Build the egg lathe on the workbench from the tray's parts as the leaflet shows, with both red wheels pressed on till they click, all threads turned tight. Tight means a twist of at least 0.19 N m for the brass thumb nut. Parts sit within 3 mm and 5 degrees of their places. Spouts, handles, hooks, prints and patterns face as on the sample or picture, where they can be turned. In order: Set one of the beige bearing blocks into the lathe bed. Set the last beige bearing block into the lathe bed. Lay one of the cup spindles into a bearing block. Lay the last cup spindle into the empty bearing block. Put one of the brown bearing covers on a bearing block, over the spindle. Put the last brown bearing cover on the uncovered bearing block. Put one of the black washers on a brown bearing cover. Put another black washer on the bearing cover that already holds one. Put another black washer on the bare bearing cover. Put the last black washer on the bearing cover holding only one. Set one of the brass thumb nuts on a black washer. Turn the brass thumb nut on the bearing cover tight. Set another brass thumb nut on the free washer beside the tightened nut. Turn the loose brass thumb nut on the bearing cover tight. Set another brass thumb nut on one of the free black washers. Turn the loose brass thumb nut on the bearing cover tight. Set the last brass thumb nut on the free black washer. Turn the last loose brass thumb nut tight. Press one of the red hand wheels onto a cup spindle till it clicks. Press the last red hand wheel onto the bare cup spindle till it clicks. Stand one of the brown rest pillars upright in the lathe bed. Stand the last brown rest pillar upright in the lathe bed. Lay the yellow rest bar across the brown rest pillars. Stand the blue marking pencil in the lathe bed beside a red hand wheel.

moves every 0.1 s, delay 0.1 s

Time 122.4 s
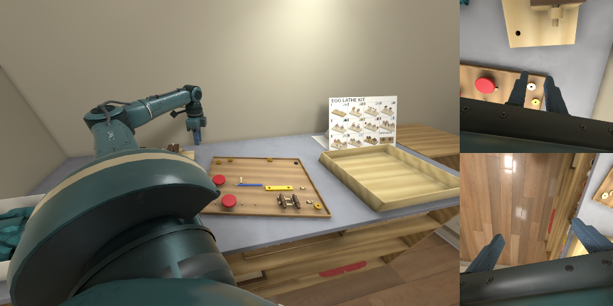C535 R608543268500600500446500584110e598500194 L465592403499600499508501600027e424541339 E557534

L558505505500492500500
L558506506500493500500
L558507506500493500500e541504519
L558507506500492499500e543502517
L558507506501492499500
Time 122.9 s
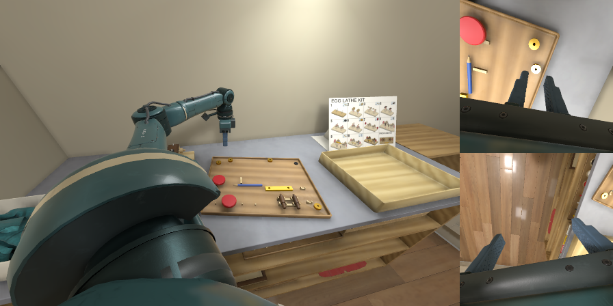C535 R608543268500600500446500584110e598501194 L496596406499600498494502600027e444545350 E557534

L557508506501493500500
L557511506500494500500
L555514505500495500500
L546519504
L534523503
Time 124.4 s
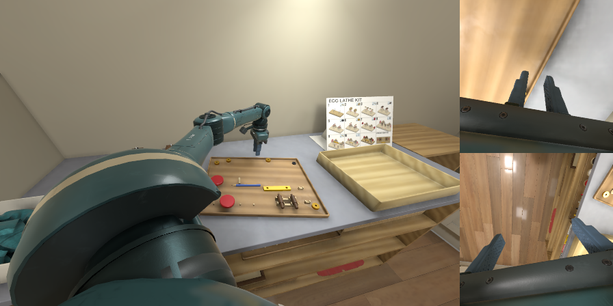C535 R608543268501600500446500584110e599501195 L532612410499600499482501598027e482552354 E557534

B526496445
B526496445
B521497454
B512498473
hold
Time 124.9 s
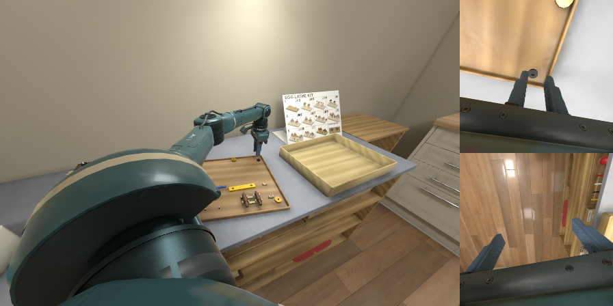C535 R608543268500600500446500584110e598500195 L532612410499600499483501598027e481551354 E557534

hold
hold
hold
hold
hold
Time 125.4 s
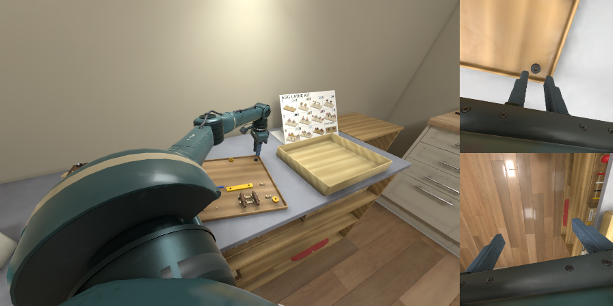C535 R608543268500600500446500584110e598500194 L532612410499600499483501598027e483551355 E557534

hold
L500506500
L501513500
L501518500
L501519500
L500517500
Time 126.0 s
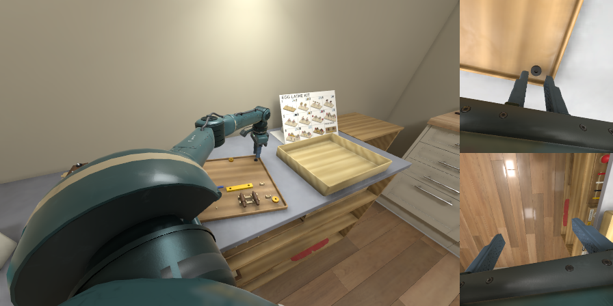C535 R608543268500600500446500584110e598500194 L532616410499600499483501598027e484553354 E557534

L500514500
L500510500
L500505500
L500502500
hold
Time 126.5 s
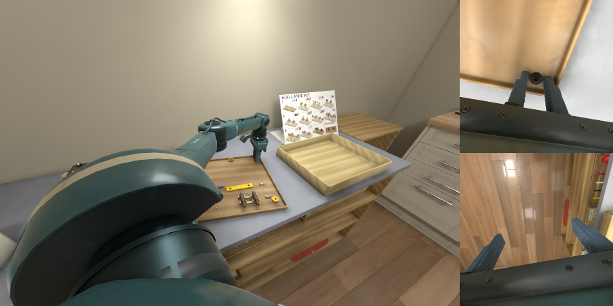C535 R608543268500600500446500584110e598500194 L532623410499600499483501598027e486556353 E557534

L500500500500500500473
hold
hold
hold
hold
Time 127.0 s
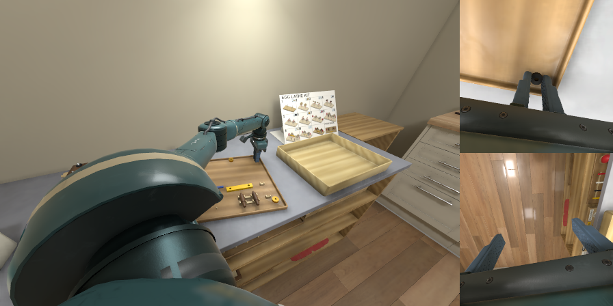C535 R608543268500600500446500584110e598500194 L532623410499600499483501598018e486556353 E557534

L500496500
L500491500
L500485500
L500480500
L500479500
L500483500
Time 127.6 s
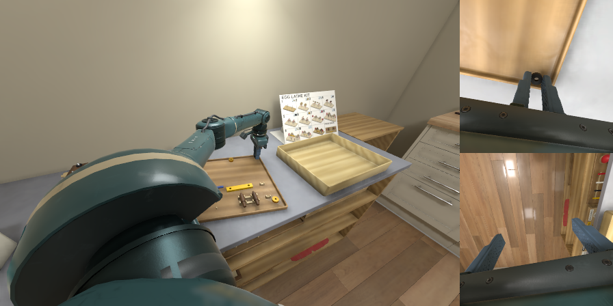C535 R608543268500600500446500584110e598500194 L532617410499600499483501598018e484554354 E557534

L500490500
hold
hold
hold
L500488500
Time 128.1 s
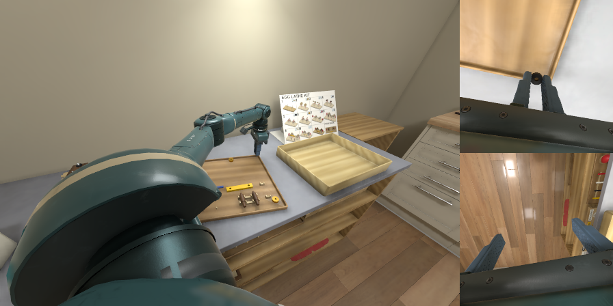C535 R608543268500600500446500584110e598500194 L532612410499600499483501598018e484552354 E557534

L496477499
L479473497
L460476494
L446481493500501500500e440488500
L440486492
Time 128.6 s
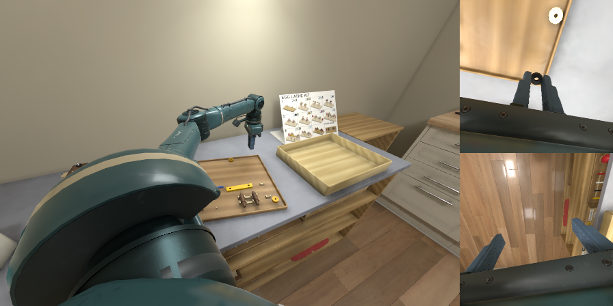C535 R608543268500600500446500584110e598500194 L521601409499600500483500599018e472549356 E557534

L438489491499502500500
L437490491499503500500
L436491491499503500500
L437492491499503500500
L437492491
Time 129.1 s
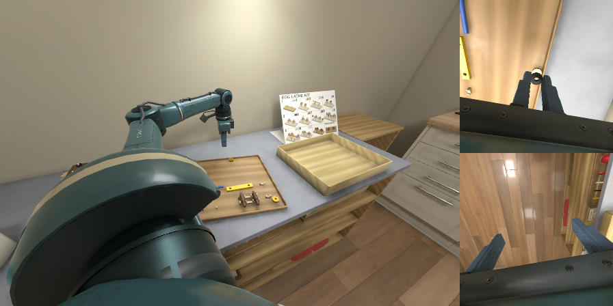C535 R608543268500600500446500584110e598500194 L488595404499600499487501599018e441544349 E557534

L437493491500502501500
L438493491500503501500
L438493491500503500500
L436494491499503500500e470496472
L437494491
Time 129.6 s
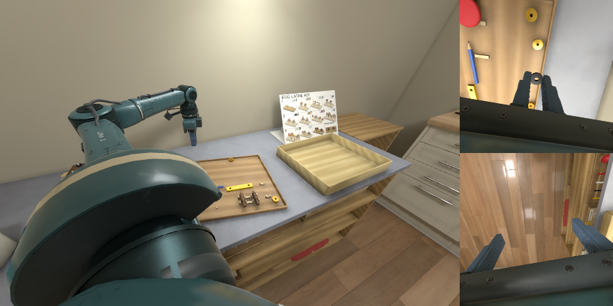C535 R608543268500600500446500584110e598500194 L454591399499600499492501600018e420539335 E557534

L438495492500502500500
L437495491500503501500
L436494491500503501500
L437495491500503500500
L437496491500502500500
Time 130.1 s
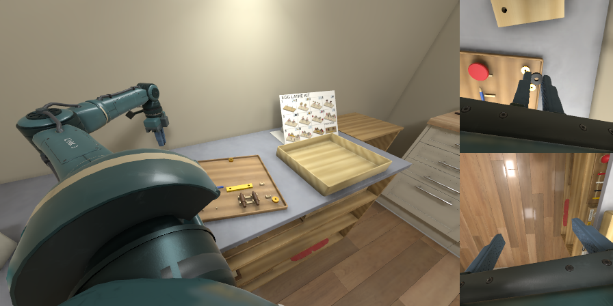C534 R608543268500600500446500584110e599501194 L421588394499600499497501600018e409537322 E557534

L437497492500502500500
L437498492
L438501491500501501500
L446508492
L458514494
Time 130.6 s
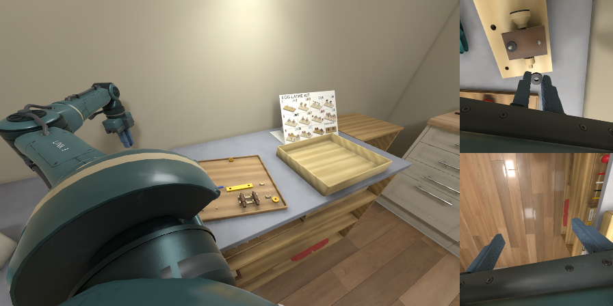C535 R608543268500600500446500584110e599501194 L388587389500600499499501600018e406536317 E557534

L476520498
L492521500
L500514501
hold
hold
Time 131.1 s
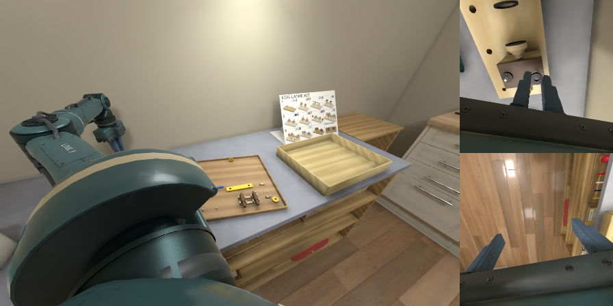C535 R608543268500600500446500584110e599501194 L379596388500600499500501600018e407540319 E557534

hold
L500501500
L500503500
L500505500
L501505500
L501505500
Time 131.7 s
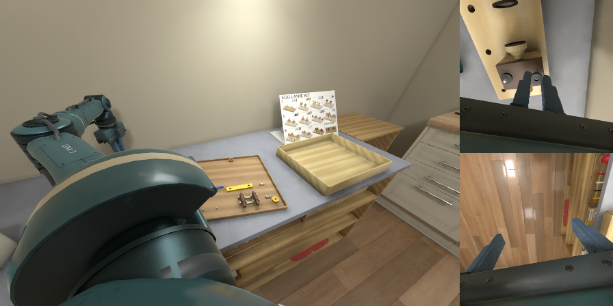C535 R608543268500600500446500584110e598501194 L379597388500600499500501600018e407541319 E557534

L500505500
L500505500
L500505500
L500505500
L500505500
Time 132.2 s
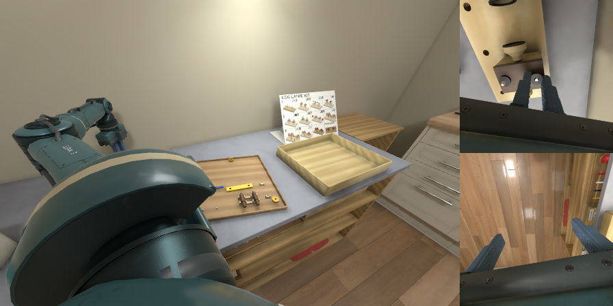C535 R608543268500600500446500584110e598501194 L379600388500600499500501600018e406542319 E557534

L500503500
hold
hold
L500500500500500500516
hold
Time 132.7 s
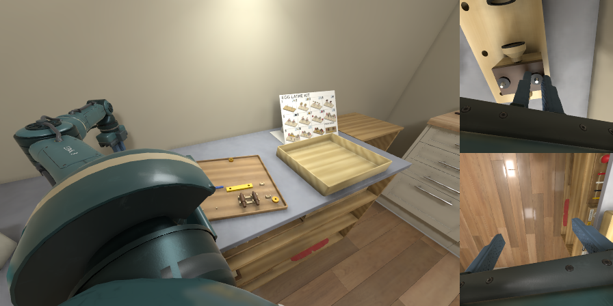C535 R608543268500600500446500584110e598501194 L379601388500600499500501600018e406542319 E557534

L501500500
hold
hold
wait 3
L501488500
L505477499
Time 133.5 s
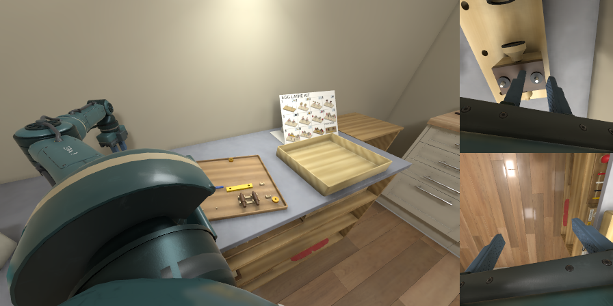C535 R608543268500600500446500584110e598501194 L379601388500600499500501600034e406542319 E557534

L522477494
L540483489
L554490485500501500500
L559495484500502500500
L563499484500502499500
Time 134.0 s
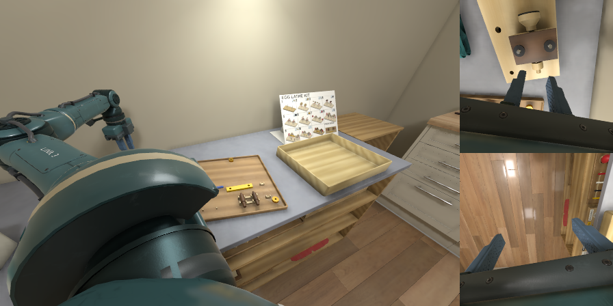C534 R608543268500600500446500584110e598501194 L394592384499600499500501600034e402538310 E557534

L563500484500502499500
L563502483500503499500e499502498
L563502483499503499500e501503503
L563503483499503499500e503502508
L563503484500503499500e505503513
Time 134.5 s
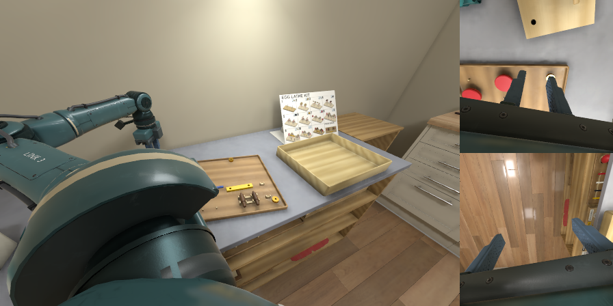C534 R608543268500600500446500584110e598500194 L427591375499600499505501600034e400537306 E557534

L563503484500504499500
L562503484500504499500
L562504484499503500500
L562504483499503500500
L561504483500503499500
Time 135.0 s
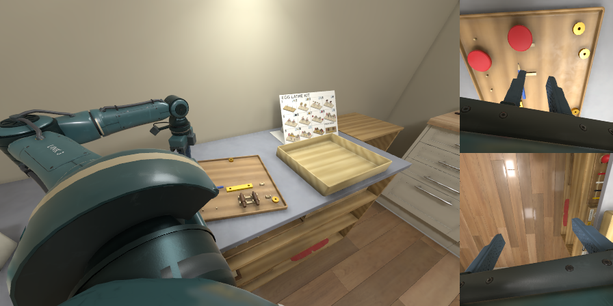C534 R608543268500600500446500584110e599501194 L460593367498600499511501599034e405538317 E557534

L562504484500503499500e527509537
L561505484500503500500
L561505484500503500500
L562505483500503499500
L562505484500503499500
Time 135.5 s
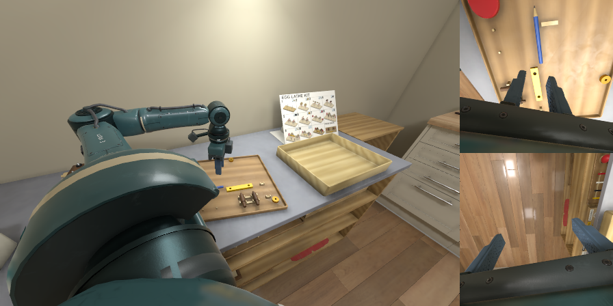C535 R608543268500600500446500584110e598500194 L492596358498600500517501599034e422541337 E557534

L561506484500503499500
L561507484500503500500
L561508484
L560511484500501499500
L551516486
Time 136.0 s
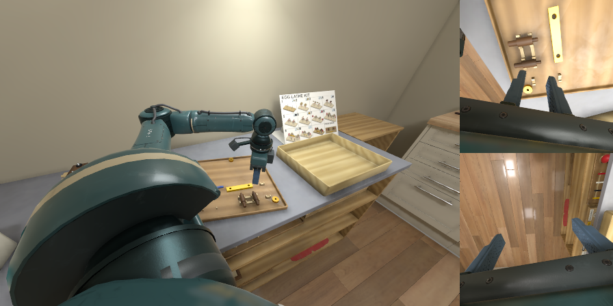C535 R608543268500600500446500584110e598500194 L525599350498600500521501598034e451546353 E557534

L538520489e539508504
L522522494e521504502
L508522498e509506500
L500514500e499504500
Le498500500
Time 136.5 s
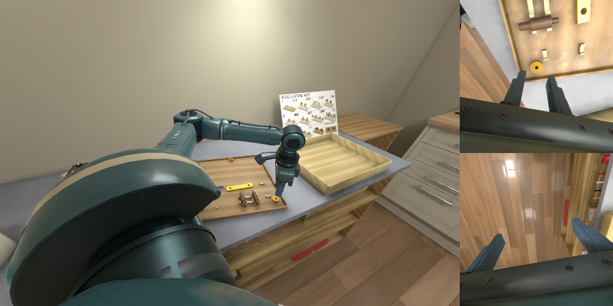C535 R608543267500600500446500584110e598500194 L542609345498600500522501598034e469550355 E557534

hold
hold
L500507501
L500514501
L500518500
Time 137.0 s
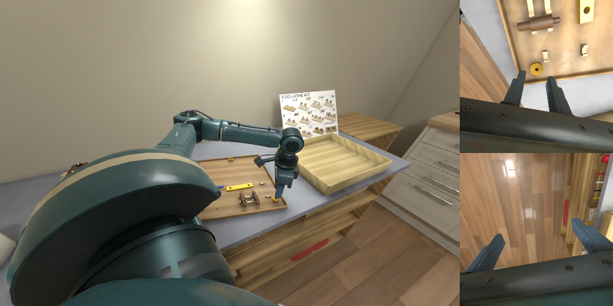C534 R608543268500600500446500584110e598500195 L542611345499600500522500598034e468550355 E557534

L500518500
L500517500
L500514500
L500509500
L500505500
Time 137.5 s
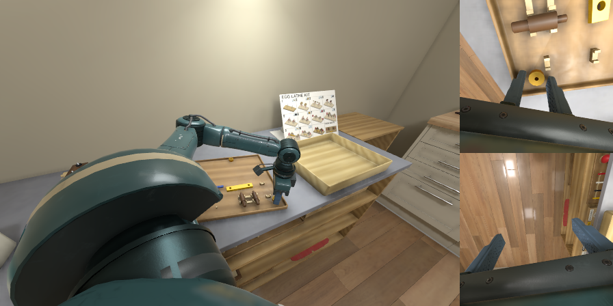C535 R608543268500600500446500584110e598500194 L542620345499600500522501598034e469553355 E557534

hold
hold
L500500500500500500466
hold
hold
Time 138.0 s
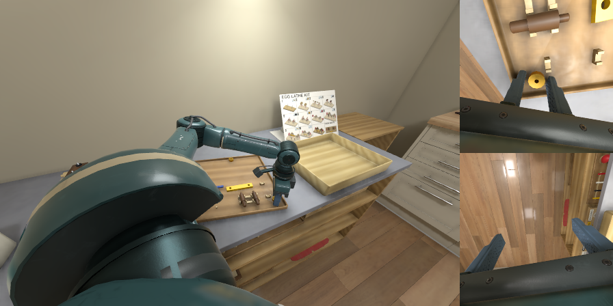C535 R608543268500600500446500584110e598500195 L542622345499600500522500598034e469554355 E557534

hold
L500499500
L500496500
L500491500
L500485500
